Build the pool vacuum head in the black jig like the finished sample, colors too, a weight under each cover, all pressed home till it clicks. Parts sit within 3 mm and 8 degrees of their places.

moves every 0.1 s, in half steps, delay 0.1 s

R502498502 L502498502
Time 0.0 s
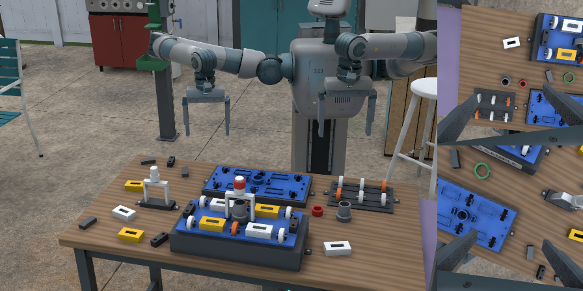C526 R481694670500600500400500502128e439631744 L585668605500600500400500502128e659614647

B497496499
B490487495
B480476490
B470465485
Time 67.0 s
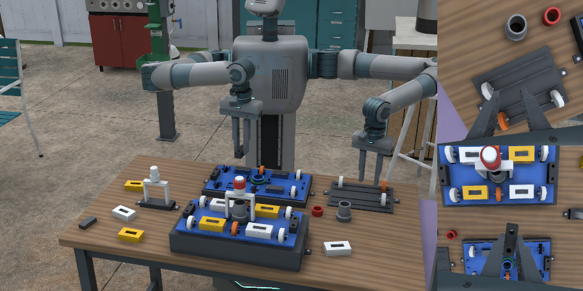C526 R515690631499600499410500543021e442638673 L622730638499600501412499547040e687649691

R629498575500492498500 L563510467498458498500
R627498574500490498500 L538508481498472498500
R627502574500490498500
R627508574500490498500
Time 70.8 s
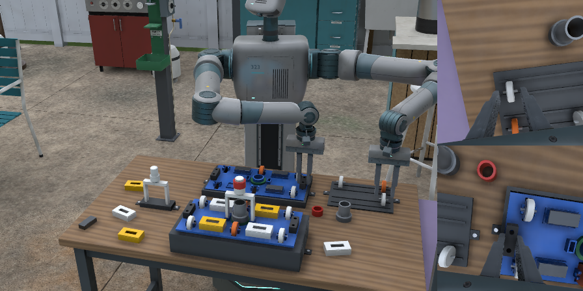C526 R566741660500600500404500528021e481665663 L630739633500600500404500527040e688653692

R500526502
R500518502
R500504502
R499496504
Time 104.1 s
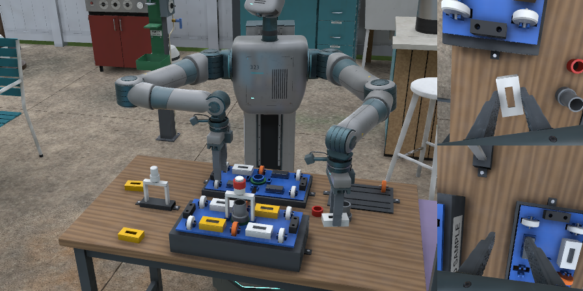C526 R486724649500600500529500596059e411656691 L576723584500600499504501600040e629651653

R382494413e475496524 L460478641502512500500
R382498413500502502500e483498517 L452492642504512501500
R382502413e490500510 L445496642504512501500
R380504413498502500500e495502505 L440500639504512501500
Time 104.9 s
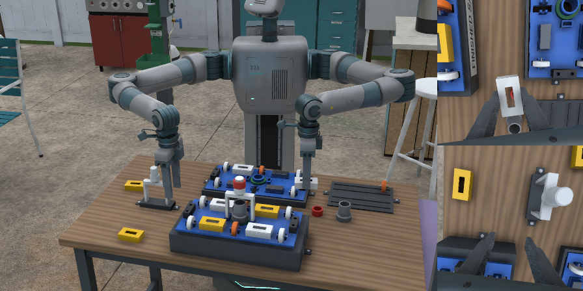C526 R447724620501600501531499595059e407656695 L558719628500600499517501599040e638647656

R384524413 L413510620504510501500e435498480
R387538416498502502500 L415536608504512501500
R395550420498502502500 L424562592502512500500
R420558438 L446578563502512502500
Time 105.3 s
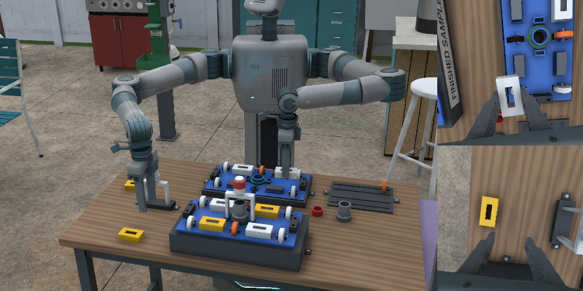C526 R427729606501600501532499595059e414659689 L544722647501600500523500597040e626648653

R447562458497502504500 L469576537500510502500
R475544479 L489554516
R491524492
hold
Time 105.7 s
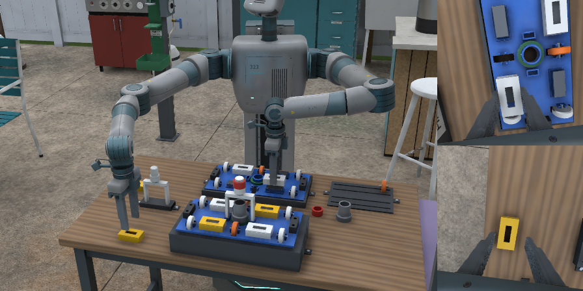C526 R418738598501600500533499594059e419663684 L538734653500600500528500596040e622655652

hold
hold
hold
hold
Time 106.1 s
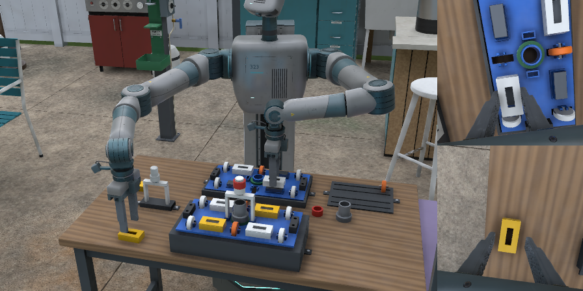C526 R418739598500600500533500594059e419663684 L538734653500600500528500596040e622655652

hold
R506496503 L504498501
hold
R506496503
hold
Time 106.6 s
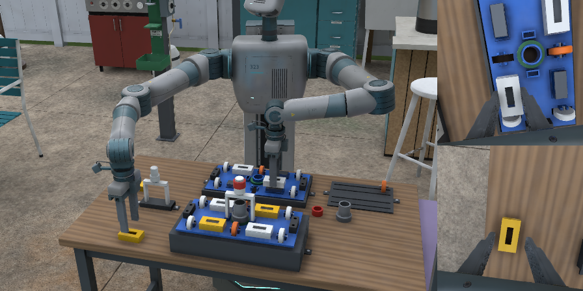C526 R418739598500600500533500594059e419663684 L538734653500600500528500596040e623655652

hold
hold
R502508500 L502514500507500495500
R502520498 L500528500510502490500
R504536499 L500534500510502490500
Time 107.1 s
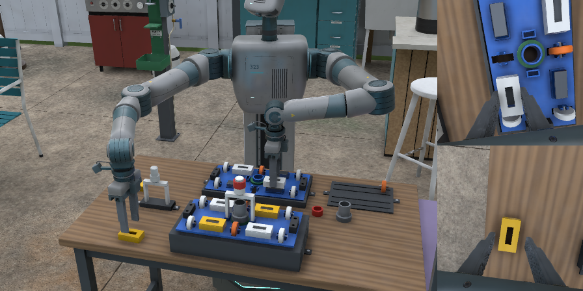C526 R418740598500600500533500594059e420664684 L539736653502600503528497596040e621656651

R502544500 L500526500
R504540503 L506514503
R504528503 L509506506
L509502506495500505500
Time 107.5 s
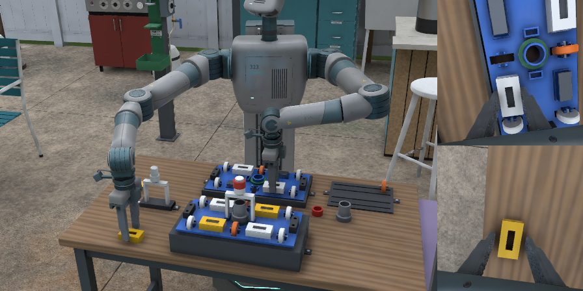C526 R418747598500600500533500594059e421668683 L538740653505600505529494596040e619658651

L508504503492500509500
L504510503492500509500e516504503
L500516502495500507500
L500522502
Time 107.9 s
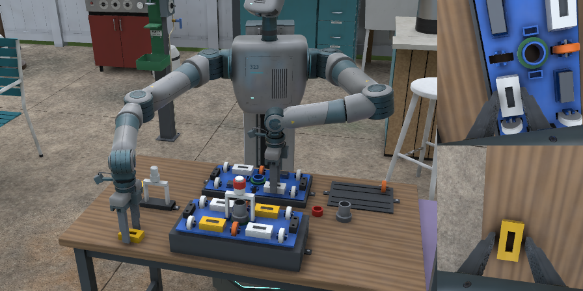C526 R418748598500600500533500594059e421668683 L539741653500600501529499596040e622659652

L500526502
R502500502 L502528502
L502524502
L502512502
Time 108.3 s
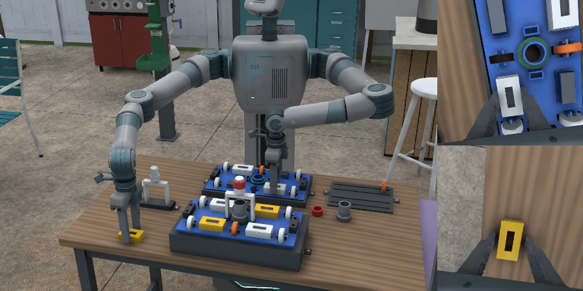C526 R418748598500600500533500594059e422669683 L539741653500600501529499596040e622659652

R502498500 L502498502
L502496502
hold
hold
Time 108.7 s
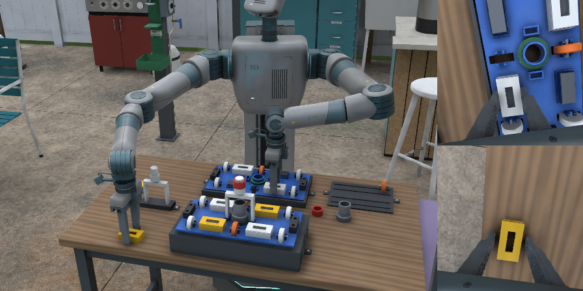C526 R418748597500600500533500594059e421669683 L539741653500600501529499596040e622659652

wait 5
R501496504
hold
hold
R501498504500500500460 L502496502498500500516
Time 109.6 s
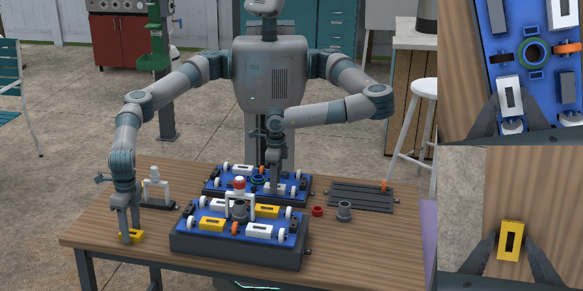C526 R418748598500600500533500594059e421668683 L539741653500600501529499596040e622659652

R501498504500500500460
R501498504500500500460
R504498503500500500490
R504498503500500500490
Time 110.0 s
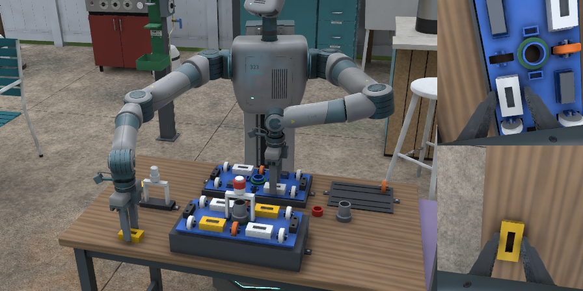C526 R418748598500600500533500594040e421668683 L539741653500600500529500596056e622659652

R504498503500500500490
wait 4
R502482502 L502478500
R504462503 L502458500
R509428508 L502440500
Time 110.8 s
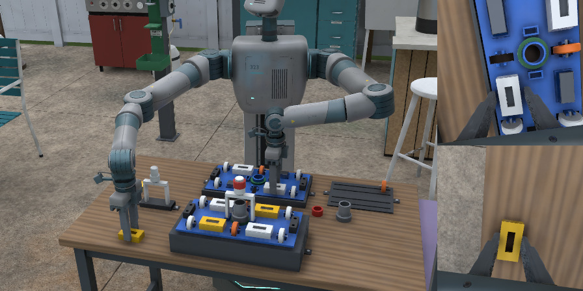C526 R418746598500600500533500594040e421668683 L539739653500600500529500596056e622657652

R519402516 L508438499500498500500
R537386531 L536446482500486500500
R555386545500498500500 L567458457500474500500
R577400559 L597474437500462500500e591482525
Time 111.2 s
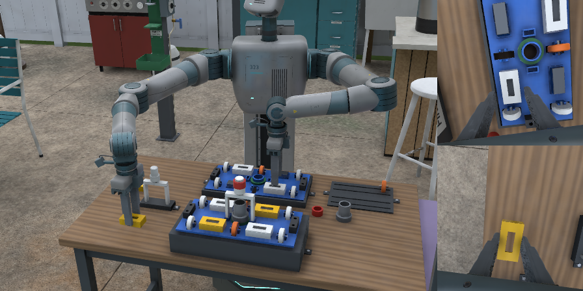C526 R423730601500600499533501594040e415659687 L543729650500600500523500597056e627652653

R591416568 L615486426500456500500
R602434576 L622492421500452500500
R605448582502498498500 L623494419500452500500
R610460585 L622498421500452500500
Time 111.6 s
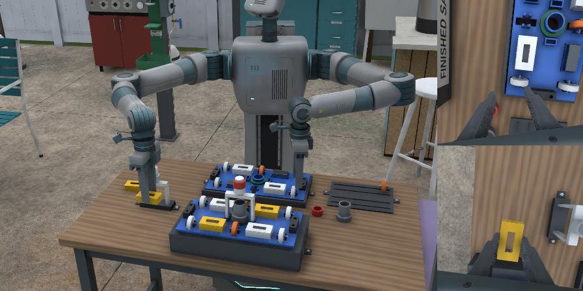C526 R438717613499600499532501595040e408653694 L562728637500600501497499600056e644651658

R612470588e490482510 L622498421498452500500e579504537
R614478588 L622500421498452500500e569500535
R614484588502498498500 L620500421498452500500
R616492588 L604506432500454500500
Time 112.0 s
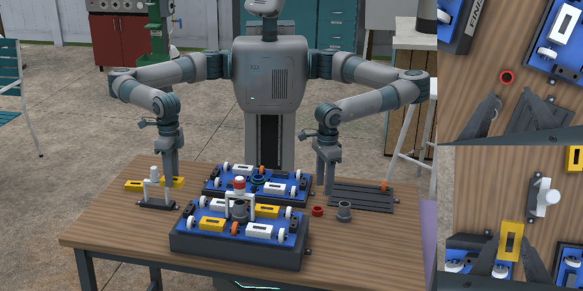C526 R456713627499600499531501595040e406650696 L582728623499600500470499595056e657651664

R616494588 L583510446500460498500
R616500588 L551510469498472498500
R614504588502498498500 L525504486
R614510588
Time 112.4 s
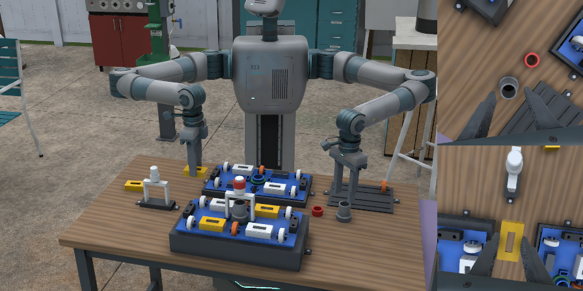C526 R477713642499600499530501595040e408650694 L593729616500600500452500588056e661653667

R614516588e539502463
R610528585e544506459
R607542583500498498500
R596562575
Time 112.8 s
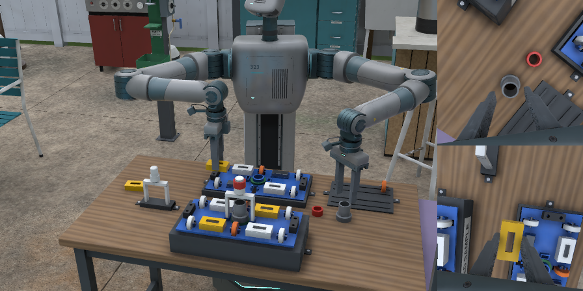C526 R493717654499600500530501596040e415650688 L593729616500600500452500588056e661652667

R584580564
R558584547
R535578529
R516552515500498500500
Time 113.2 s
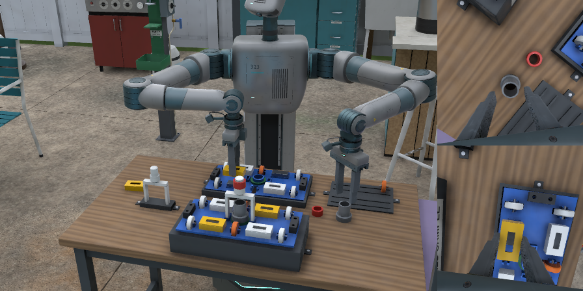C526 R505730663500600500529500596040e422658682 L593729616500600500452500588056e661652667

R505526507
hold
hold
hold
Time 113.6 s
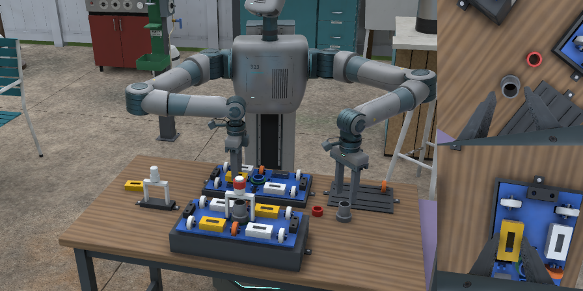C526 R505734664500600500528500596040e423661681 L593729616500600500452500588056e661652667

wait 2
R498500502 L498498502
R496500499
hold
L498498502
hold
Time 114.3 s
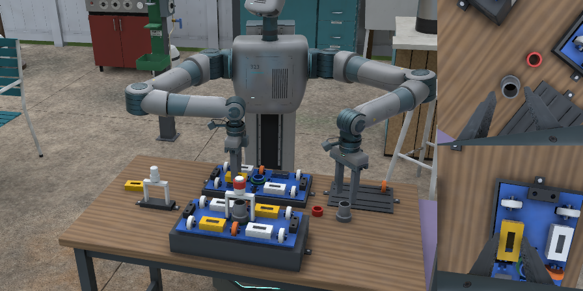C526 R505734663500600500528500596040e422661682 L593729616500600500452500588056e661652667

hold
R498512500508500501500 L499508504
R498524500514500503500 L501522504
R498530500514500503500 L501538504
R500526500508500501500 L502548502
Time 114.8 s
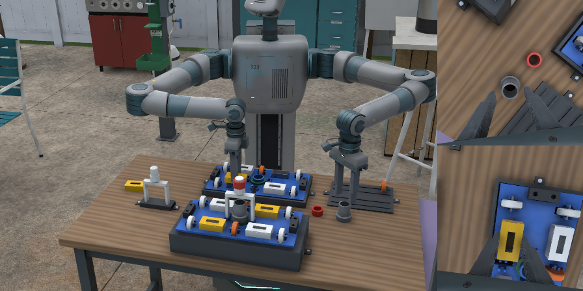C526 R505737663499600505528496596040e424663681 L593731616500600500452500588056e661654667

R497514504 L500552502
R497506508 L500552502
R496502509494500499500 L500544502
R499502506488500498500 L498532502
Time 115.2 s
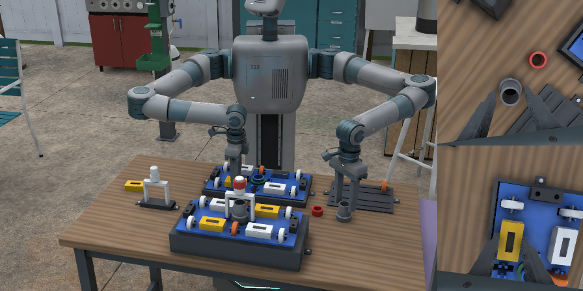C526 R505739663498600507528494596040e423664681 L593740616500600500452500588056e660659666

R499510504488500498500 L500516502
R500516502492500499500 L499506504
R500522502e498512502
R500524502e500510500
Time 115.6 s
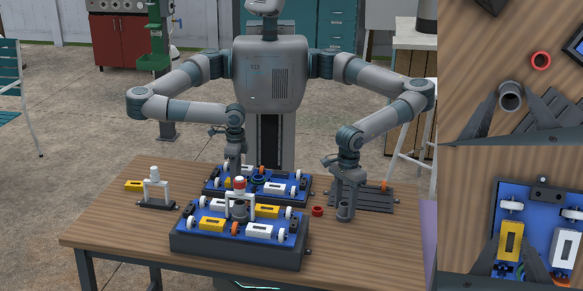C526 R505741663500600500528500596040e422665682 L593744616500600500452500588056e660660666

R500526502
R500522502498500500500
R500508502 L498500500
R500496502
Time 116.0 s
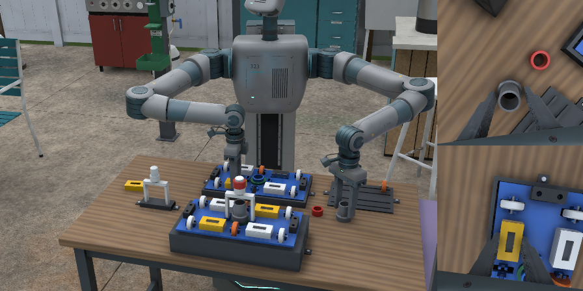C526 R505741663500600501528499596040e422665682 L593744617500600500452500588056e660660666

R500492502
hold
hold
hold
